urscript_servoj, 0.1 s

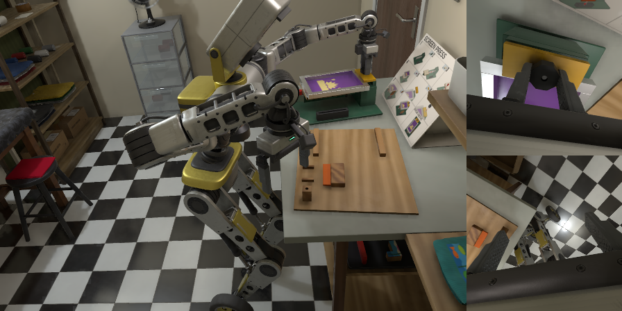R joints 11 116 16 110 125 -104 56, 300 -380 310, 0 1 -100, -51 -86 -1, 110. L joints 88 75 -76 70 -95 102 -162, 425 552 148, 0 0 -100, 40 -92 0, 36. Torso joints 345. Base. Camera 466 -1007 836, -34 74 -58, 94 32 -13
servoj([0.1836, 2.0256, 0.2835, 1.9195, 2.1817, -1.8186, 0.9836]) # right
rq_move(0) # right
servoj([1.5369, 1.3064, -1.3212, 1.2160, -1.6513, 1.7731, -2.8304]) # left
rq_move(172) # left
set_torso([0.345])
set_base([0.000, 0.000, 0.0000])

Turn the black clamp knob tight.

servoj([0.1848, 2.0244, 0.2826, 1.9200, 2.1809, -1.8190, 0.9836]) # right
servoj([1.5385, 1.3059, -1.3199, 1.2155, -1.6523, 1.7761, -2.8459]) # left
rq_move(194) # left
set_base([0.000, 0.000, -0.0001])
